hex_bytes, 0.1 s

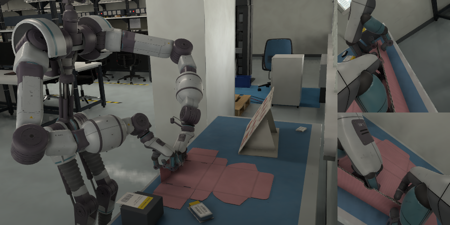R -50 674 1253, 0 100 0, 92 0 -40, 9, tips 24 36 131, 27 76 131, 8 55 89. L 15 709 1370, 2 100 5, 40 -5 92, 30, tips 24 -23 134, 24 -92 136, 9 -54 93. Base. Camera 714, -2 30 95, 100 6 0

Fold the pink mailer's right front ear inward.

8077EE804800800800FFF80E83B7F08067CF8008008007F2800800800800800800B5A800800800800800800800800800800800800
